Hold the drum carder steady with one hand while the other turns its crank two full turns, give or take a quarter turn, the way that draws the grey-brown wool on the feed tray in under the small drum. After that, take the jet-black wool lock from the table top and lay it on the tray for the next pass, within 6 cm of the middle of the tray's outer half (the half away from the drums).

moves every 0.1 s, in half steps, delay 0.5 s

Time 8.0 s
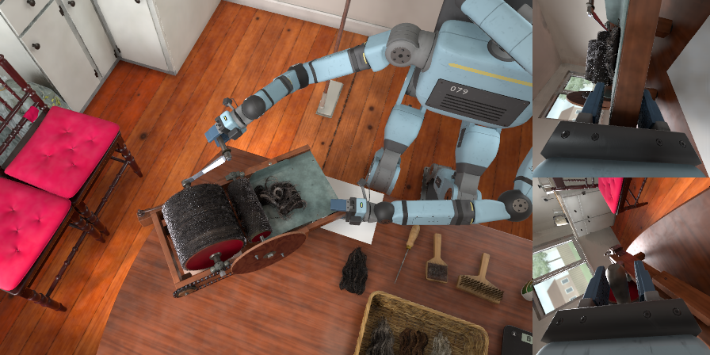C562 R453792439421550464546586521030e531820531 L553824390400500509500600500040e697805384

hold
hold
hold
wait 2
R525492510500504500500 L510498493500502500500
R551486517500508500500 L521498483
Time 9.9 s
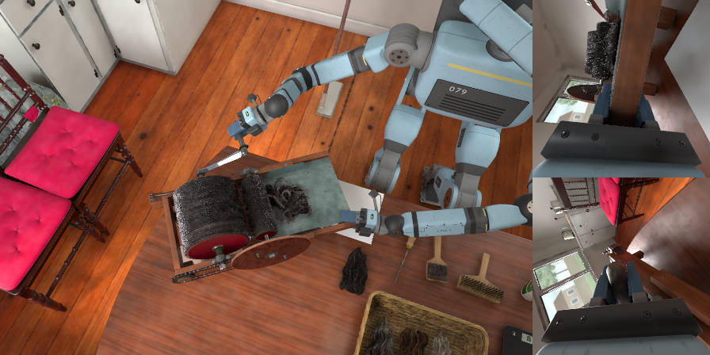C562 R470792445418551475549586514020e536826533 L560824381401500515500600500031e702794376

hold
R505466497499502507500 L504498500
R488446499497504513500 L501500502
R468424493496504515500 L500500500
R449412487496502515500
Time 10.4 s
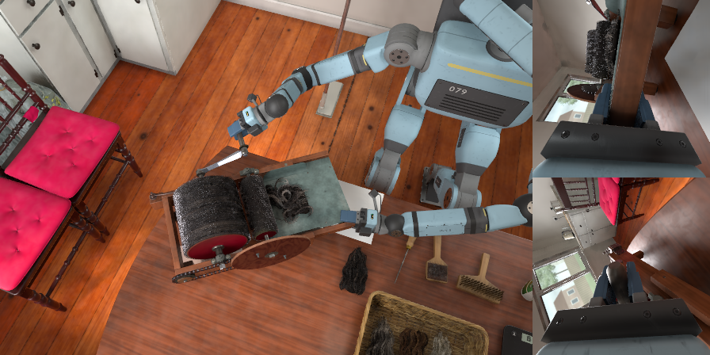C562 R470792445418551475549586514020e536826533 L560824381401500514500600500031e703795376

R431414482498500514500
R421426479497500513500
R413442476496500511500
R405454475496500511500
R403470474498500510500
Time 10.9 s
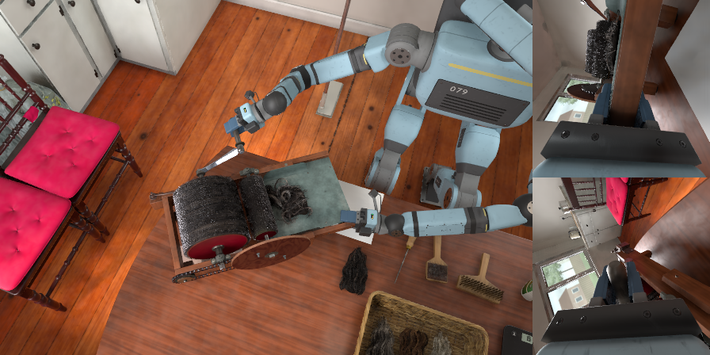C562 R466784444415546475544589512020e533822531 L561824381401500514500600500031e702795376

R400484473497500513500
R400500473495500513500
R402514472496500515500
R406530472496500515500
R412544474496500515500
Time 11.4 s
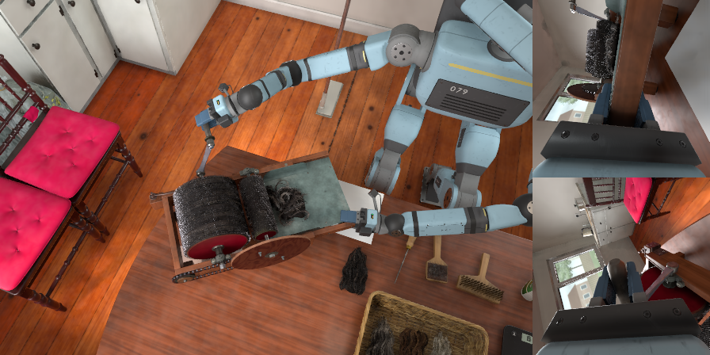C562 R441766437411538475537592510020e520804521 L561824381401500514500600500031e702795376

R417556476495500513500
R425568479496500511500
R438580482
R447590483
R458602487501500497500
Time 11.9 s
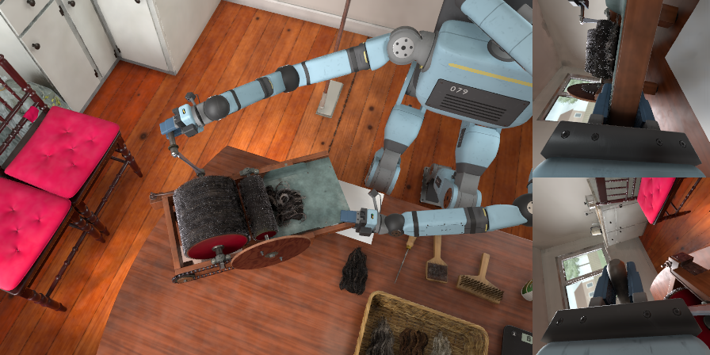C562 R417768430408529474528596508020e518800510 L561824381401500514500600500031e702795376

R471610490502500490500
R486616494505502482500
R501614497506502477500
R516612501508502471500
R527610505508502467500
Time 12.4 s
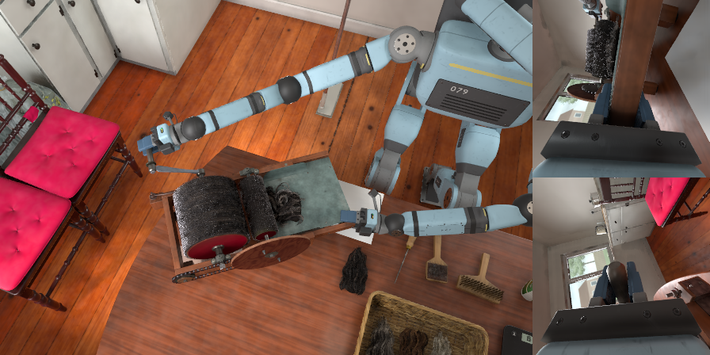C562 R397784425406522473521598507020e519798494 L561824381401500514500600500031e702795376

R540604509509502464500
R550598511511500463500
R563590514511500463500
R571580517510500466500
R579570519509500469500e519562544
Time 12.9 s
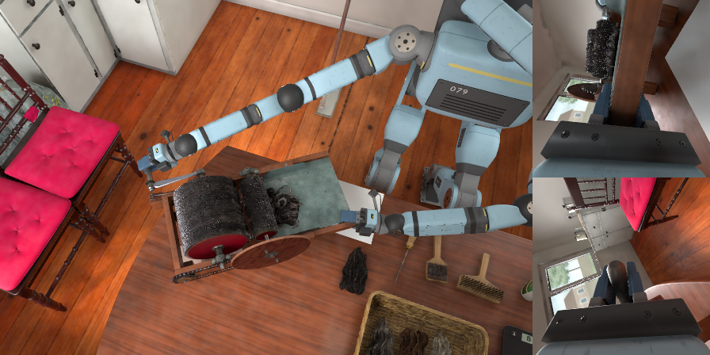C562 R392814423412540474539592511020e520795484 L561824381401500514500600500031e702796376

R586558520508500467500e519558548
R593544521508500467500
R596532524509500469500
R596520524508500471500
R599510525507500474500
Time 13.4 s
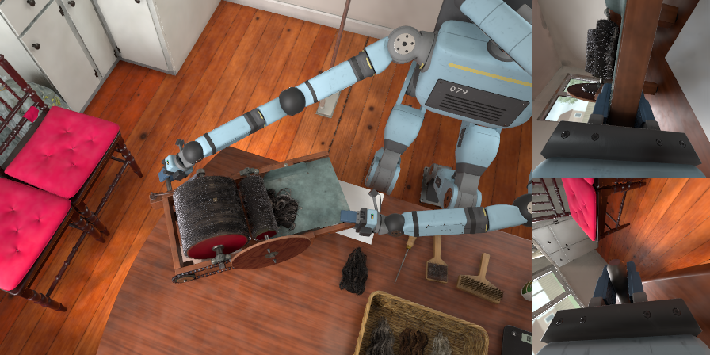C562 R405840427432570481568571519020e523804488 L561824381401500514500600500031e702796376

R603504528506500477500
R612498530506500479500
R610484529
R595472525499500503500e532532574
R587458524495500513500e533528571
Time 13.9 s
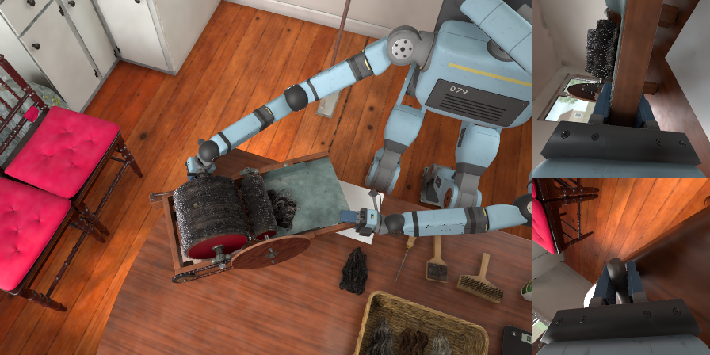C562 R430852434456589488586546524020e527817503 L561824381401500514500600500031e702795376

R579446521494500523500e531520572
R567432518492500529500e526512563
R556422515490500534500e522508554
R544410512489502537500e514502542
R534400510490502538500e506496535
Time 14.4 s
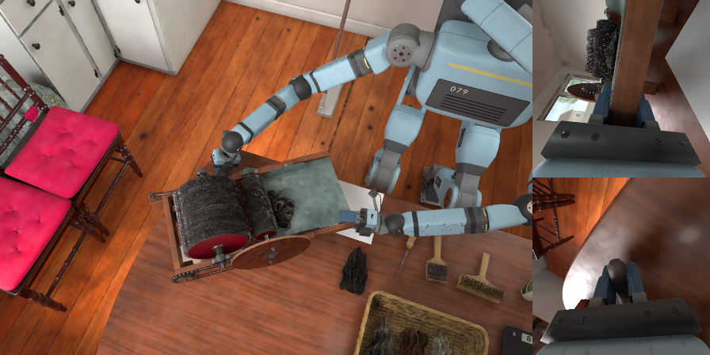C562 R459846442465593490590537525020e535827526 L560824381401500514500600500031e702795376

R521392507490500538500
R508386503489500537500
R493384499489500537500
R482392495491500536500
R483430497494500525500
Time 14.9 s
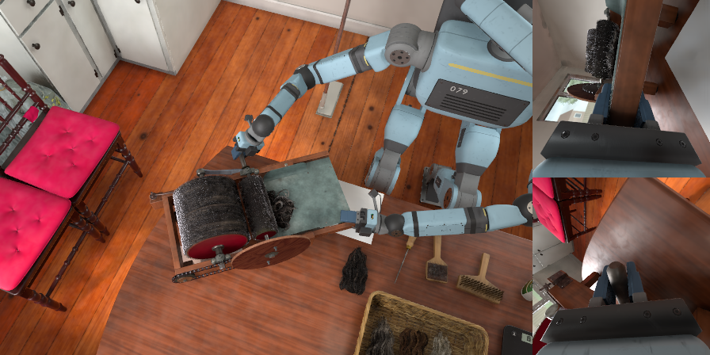C562 R473825446440578483575562522020e539827539 L560824381401500514500600500030e702795376

hold
hold
R496496500
hold
R485470496496500511500
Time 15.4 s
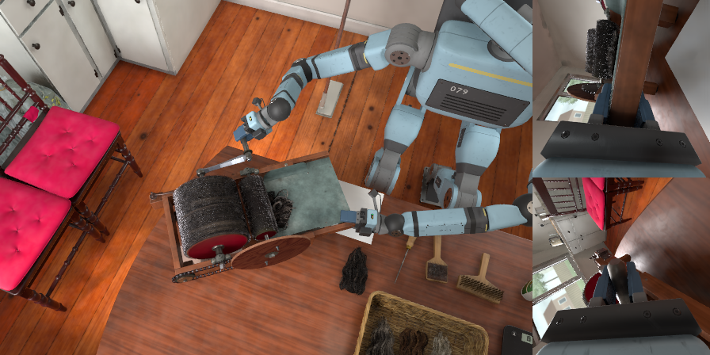C562 R474797446420556478554583515020e534821540 L560824381401500514500600500031e702795376

R467428492494500519500
R448406485494498521500
R436406482496498520500
R423418480495500516500
R418428478495500513500
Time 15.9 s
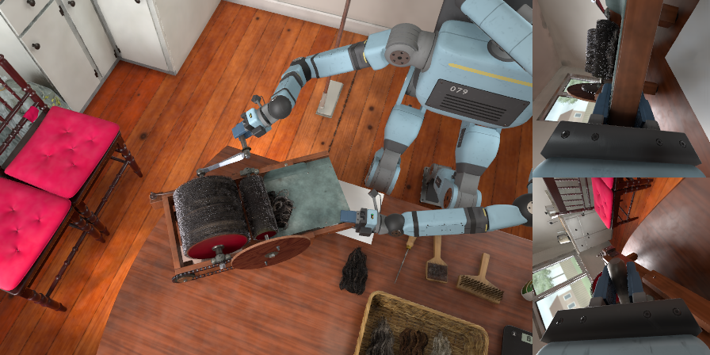C562 R473796446419554478552584515020e534821540 L560824381401500514500600500031e702795376

R412440474497500513500
R405452473497500513500
R402470472497500508500
R399482471496500511500
R399498471497500513500
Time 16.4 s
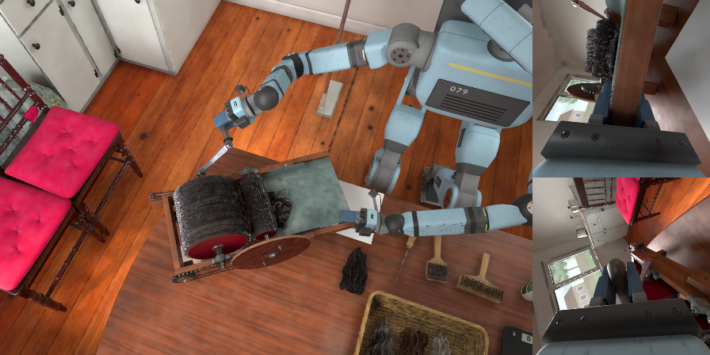C562 R456772441413542475540591511020e523806533 L560824381401500514500600500031e702795376

R402512472496500515500
R406528472495500516500
R412540474495500516500
R419554475496500515500
R427564478496500511500
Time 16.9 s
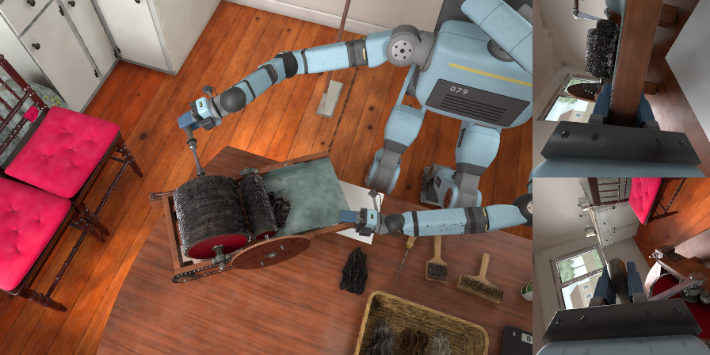C562 R431765434410536475535593510020e517796524 L560824381401500514500600500030e702795376

R434576479497500508500
R442588482
R457596485501500497500
R470604488502500490500
R483612493503500483500
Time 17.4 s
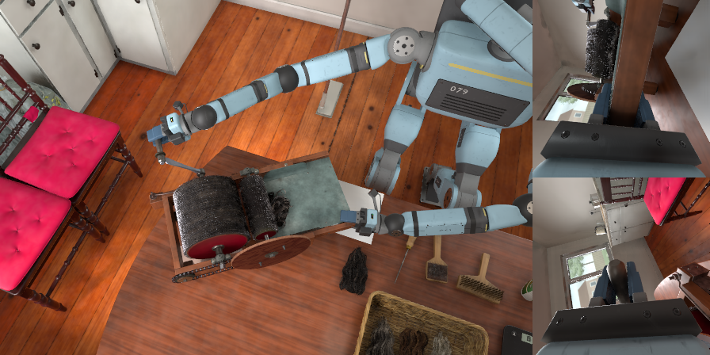C562 R406774427407524474523597507020e517796508 L560824381401500514500600500031e702796376

R497614495506502477500
R512612501508502471500
R526612503509500469500
R537606507510500466500
R549600509511502463500
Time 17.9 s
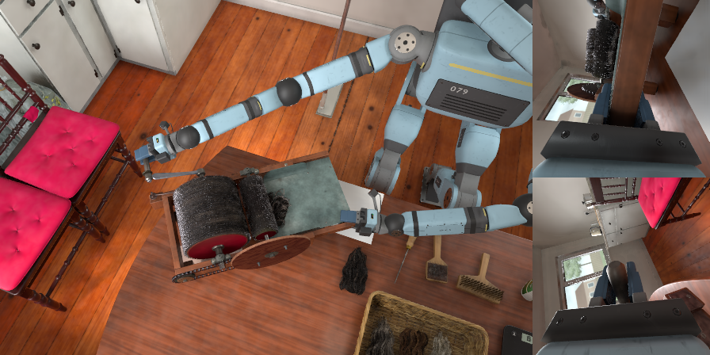C562 R392801423408529473528596508020e519794489 L560824381401500514500600500031e702796376

R560592513511502463500
R570582515510500466500
R578570518508500467500
R585560519508500467500
R591548522508498467500e517548556
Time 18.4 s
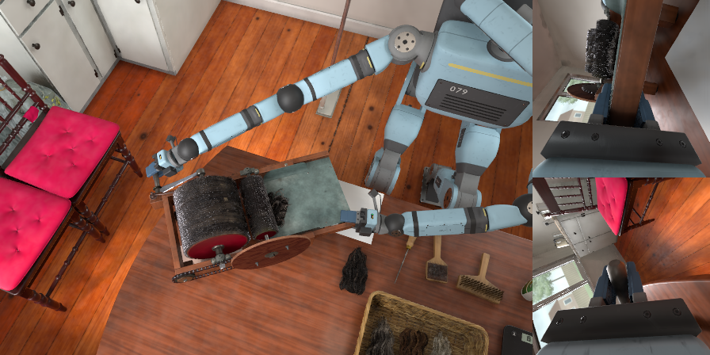C562 R396827425420555477553583515020e520796485 L560824381401500514500600500030e702796376

R596536524508498467500
R599524525507500470500
R599512525507500474500
R602504526507500479500
R612498530507502479500
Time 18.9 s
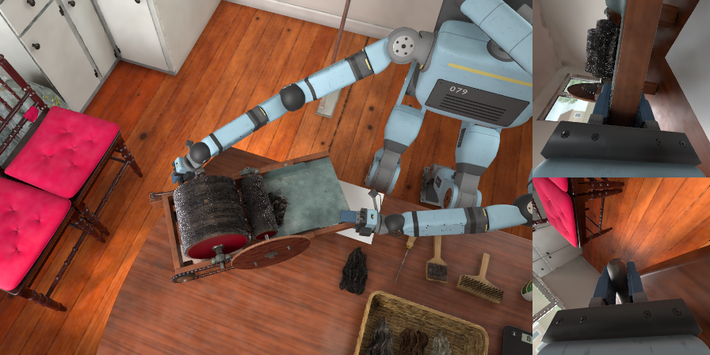C562 R416848430443580484577559522020e523808495 L560824381401500514500600500031e702795376

R611486530
R598474528500500500500
R590460525496500511500
R580448523494500521500e524512577
R570434519492500529500
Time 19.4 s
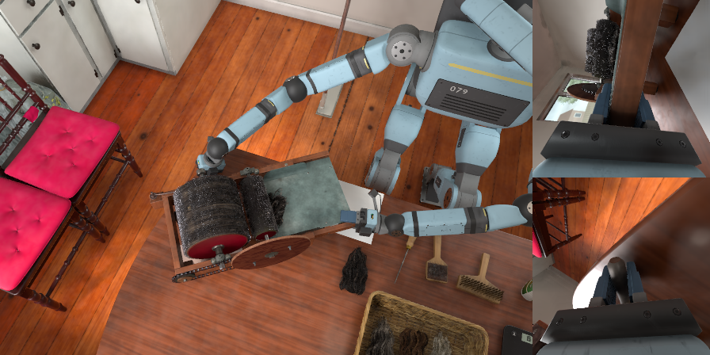C562 R445852438466594491590535526020e528818516 L560824381401500514500600500031e702795376

R557422517490500534500
R545410514489500537500
R534400510489500537500
R523392506489502537500
R511388504490502538500
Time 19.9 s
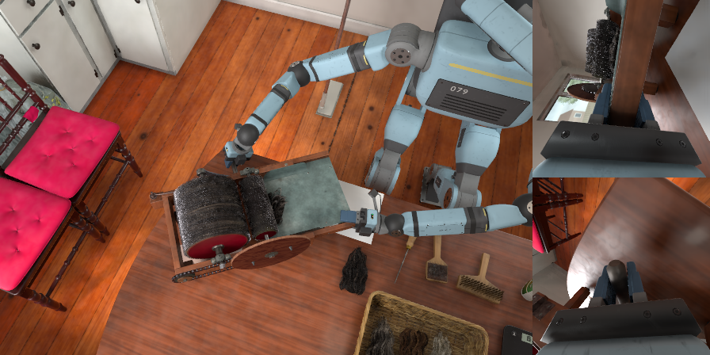C562 R468838444454588487585547524020e533820537 L560824381401500514500600500031e702795376

R496384500490500538500
R482384495491500536500
R479414494492500529500
R486460498
R493490499
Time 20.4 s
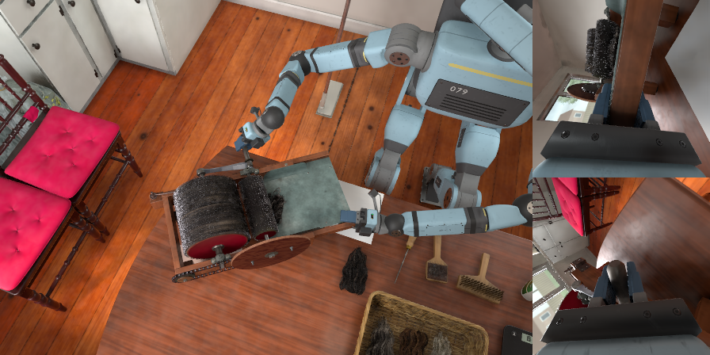C562 R475814446432570481568571519020e533817545 L560824381401500514500600500031e702795376

hold
R500500500500500500500
hold
L500500500
hold
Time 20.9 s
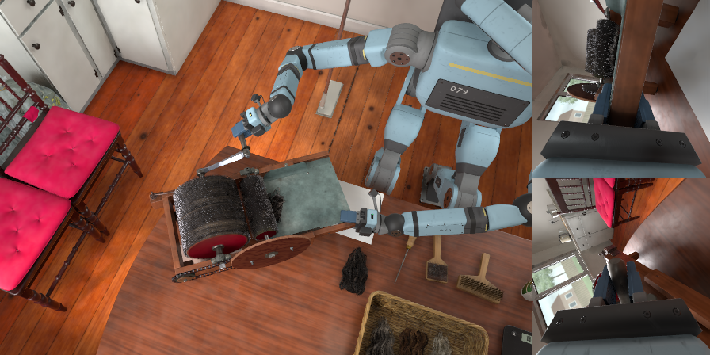C562 R473795446419554477552584515020e530812546 L560824381401500514500600500031e702795376

hold
R500500500500500500530 L500500500500500500525
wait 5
R508492503499500503515 L513500498500500500519
R527474509 L540500496
R550456507 L567496492
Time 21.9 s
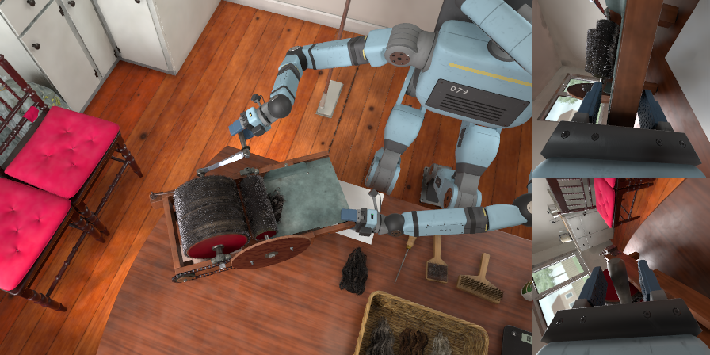C562 R473795446419554477552584514050e530812546 L560824381401500514500600500056e702795376

R571448494498496501500 L589490490
R580456472495490498500 L597484493
R578468446492484493500 L598478496500498500500
R573476426490482489529 L597470497500494500500
R572482420493482486500 L594464501501488502500
R572484420497482484500 L590456503501484502500
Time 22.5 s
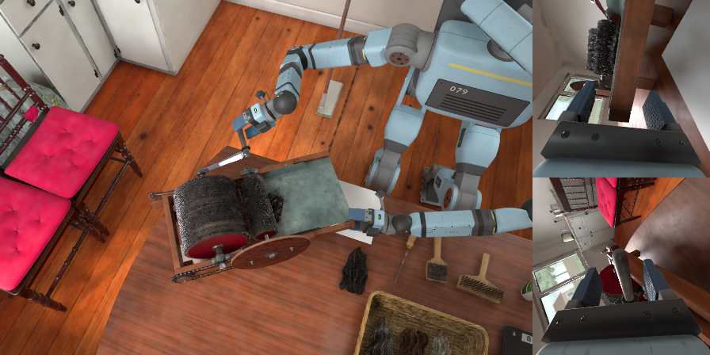C562 R481788447418552476550585514065e529811545 L571824380401500513500600500075e717799371

R573484422499482480500 L590452503500480500500e580634590
R573486422505484478500e487504395 L588448502498476501500e559622602
R572488425510486475500e495508380 L587446500498472501500e541604602
R569488431515488472500e490484389 L585442501501470502500e529584595
R562486445523490473500e487460406 L582438504501470502500e517566585
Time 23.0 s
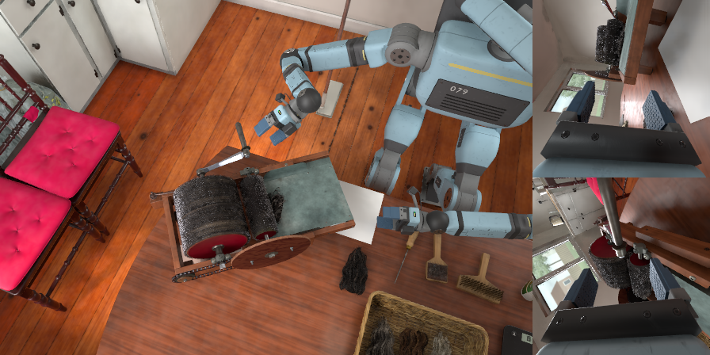C562 R500781433426556463555582515092e523806536 L595817380400500508500600500075e741812372

R552486457526494476500e485448420 L578436504501472502500e507550570
R545488465526496481500e482430440 L573434504501474502500e500538554
R537488471527498482500e475404463 L563436505500478500500e491524536
R530488479527500482500e475388477 L545440505500484500500e484510517
R525488483528502484500e481388480 L528450502501490502500e481502503
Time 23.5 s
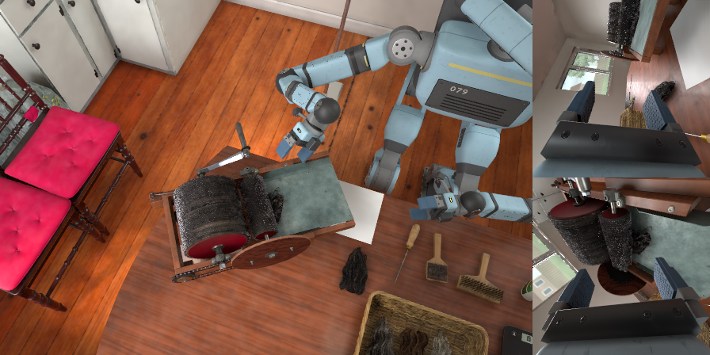C562 R520778413445573459568567529094e519803508 L619803381401501485501600500075e757842398

R522488485529504486500e489392478 L512474501500494500500e487500497
R522488485529506486500e497396475 Le496500497
R521486483529506486500e505396469 L500498500e501500497
R521486483531508487500e512394465
R522486480532510489500e520396459
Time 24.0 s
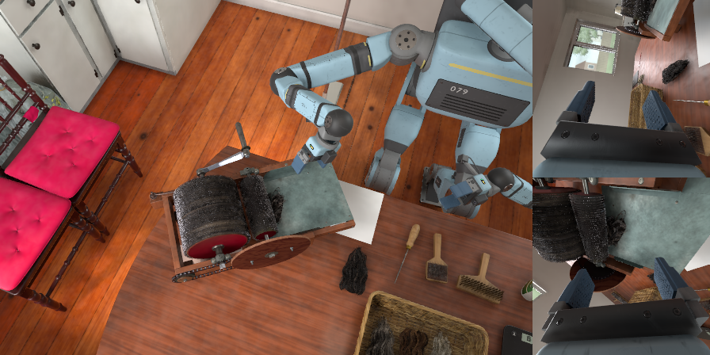C562 R532774403461590479578544545094e514781493 L638786382406501465501600500075e757850409

R523488478531512491500e528404453
R523490473530516494500e535412445
R526494467529520495500e542422440
R532504456521524497500e544446431
R537518444515528499500e546468426
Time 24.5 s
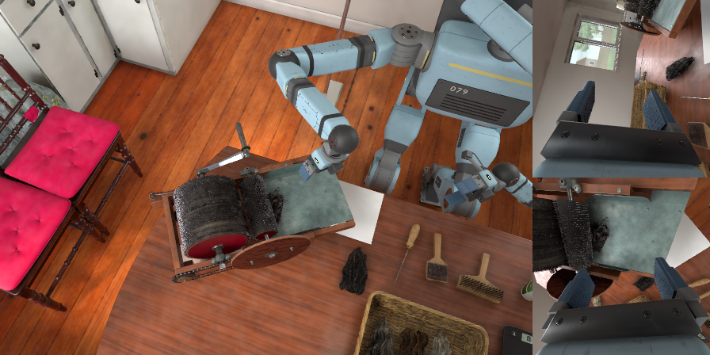C562 R538770398474596511585517549094e515747482 L639782382407501462501600500075e755850409

R541536438506532504500e544484427
R543552434496532506500e539502434
R542564435487530506500e529520446
R541572438481530507500e522528454
R540578440477528507500e517528463
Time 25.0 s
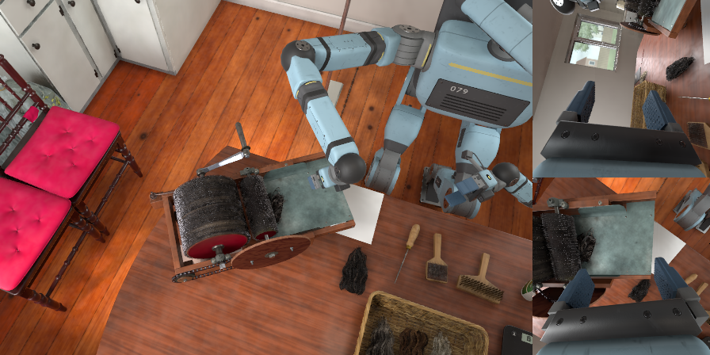C562 R546769389484591539594502534094e527729464 L639782382407500462501600500075e755850409

R538578441474526506500
R537580444472522507500
R536582447471520505500
R538582450468518502500
R537582453467516501500e505534484
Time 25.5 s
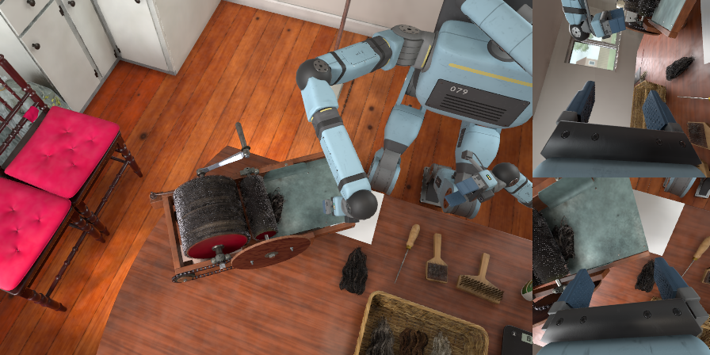C562 R557785371491593536600508505094e535733449 L639782382407501462501600500075e755850409

R538582455465514497500e505532487
R539580456464510495500 L500500500
R535566467471508494500
R529550477475504494500
R516528488485502496500
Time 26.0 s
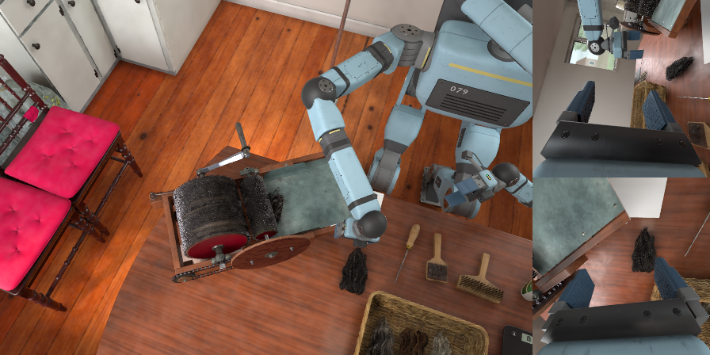C562 R566805358491598515598511484094e538741443 L639782382407501462501600500075e755850409

R505510497
hold
hold
R498534496
R496568493
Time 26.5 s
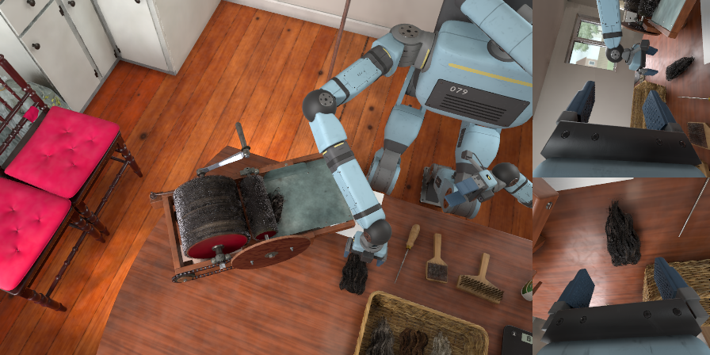C562 R576824348495599488596501472094e539750441 L639782382407501462501600500075e755850409

R495588489e513542485
R495590489e516540483
R496578491
R496564493
R497544495
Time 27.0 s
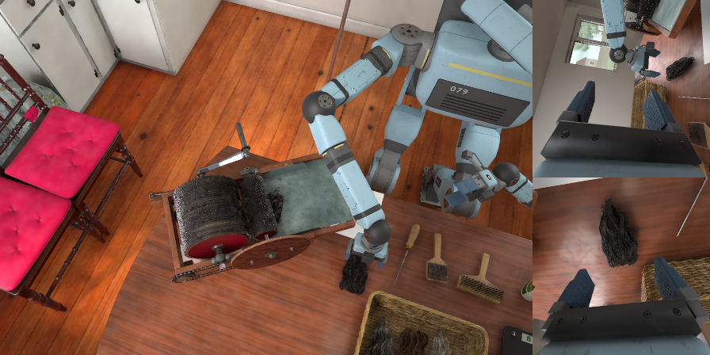C562 R577828347496599486596500472094e539753440 L639782382407500462500600500075e755850409

R498528496498500501500
R501514497
hold
R500500500
R500500500500500500460
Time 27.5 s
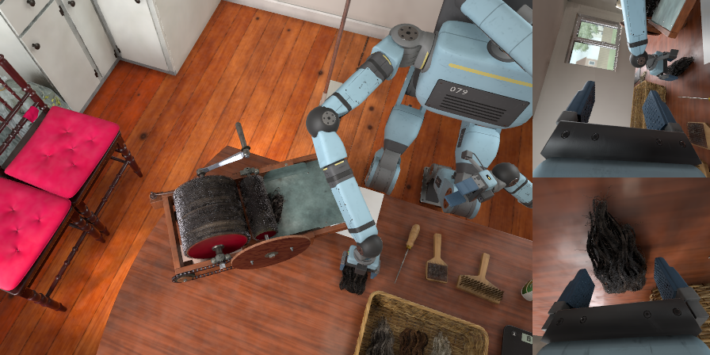C562 R575850344496599487596500472094e543764436 L639782382407501462501600500075e755850409

R500500500500500500460
R500500500500500500460
R500500500500500500460
R500500500500500500460
R500500500500500500490
R500500500500500500490
